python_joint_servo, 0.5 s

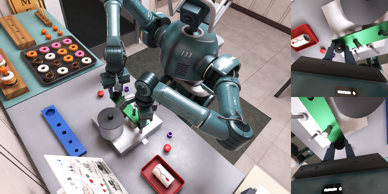R joints 140 8 -133 98 -38 63 160, 422 -40 134, 0 -1 -100, 97 -24 0, 30. L joints 101 39 -84 107 -78 100 -142, 418 137 135, 0 0 -100, -53 -85 0, 31. Torso joints 259. Base. Camera 716 426 771, -46 -45 -76, -76 64 8
right.servo_j([2.450, 0.147, -2.318, 1.708, -0.662, 1.106, 2.795])
right.gripper.move(0.030)
left.servo_j([1.771, 0.673, -1.463, 1.870, -1.353, 1.746, -2.472])
left.gripper.move(0.031)
torso.move(0.259)
base.move(0.000, 0.000, 0.000)

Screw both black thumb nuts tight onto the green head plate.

right.servo_j([2.388, 0.197, -2.237, 1.717, -0.756, 1.145, 2.458])
right.gripper.move(0.045)
left.servo_j([1.801, 0.672, -1.505, 1.871, -1.336, 1.719, -2.074])
left.gripper.move(0.046)
